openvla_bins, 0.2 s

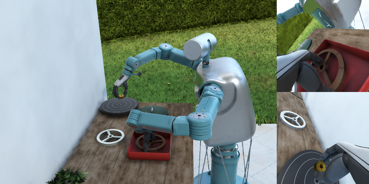R -108 26 1754, 6 92 39, -87 24 -42, 24, tips 15 27 124, 24 66 125, 7 66 125. L 51 260 1359, 6 92 38, -35 38 -86, 82, tips 16 2 124, 24 -95 125, 6 -95 125. Base. Camera 800, -6 -92 -38

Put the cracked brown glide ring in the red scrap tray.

128 128 128 128 128 128 25 128 128 128 128 128 128 128 128 128 129 137 132 128 128 128 179 127 142 127 129 121 127 128 122 129 128 128 128
